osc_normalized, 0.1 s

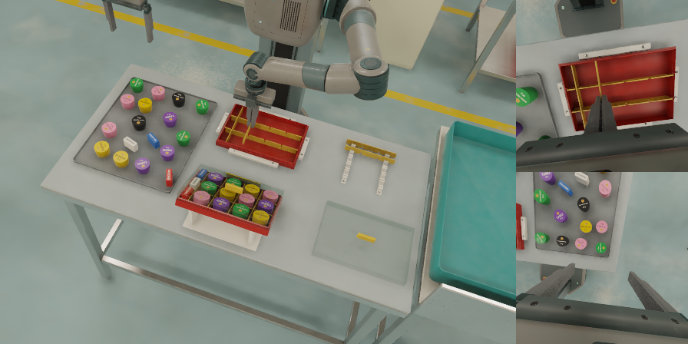R 415 -437 234, 0 0 -100, 0 -100 0, 128. L 484 36 57, 0 0 -100, -2 100 0, 2. Base. Camera 1521 318 1277, -57 -13 -81, -33 94 8

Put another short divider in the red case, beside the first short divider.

[0.000, 0.000, 0.000, 0.000, 0.000, 0.000, -1.00, 0.004, 0.003, -0.018, 0.000, 0.000, 0.000, 1.00, 0.000, 0.000, 0.000]
